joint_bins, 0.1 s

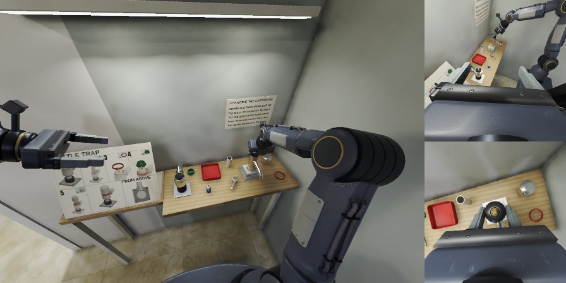R joints -9 23 -24 92 -13 34 1, 572 -340 168, 47 -7 -88, -15 -99 0, 46. L joints 5 -1 -15 85 46 95 94, 398 236 425, 24 -87 -43, -94 -32 12, 110. Torso joints 458. Base. Camera 57 -15 684, 77 -14 -62, -17 -98 0

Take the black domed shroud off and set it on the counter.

127 128 127 129 127 128 129 83 128 128 128 128 128 128 128 255 128 128 128 128
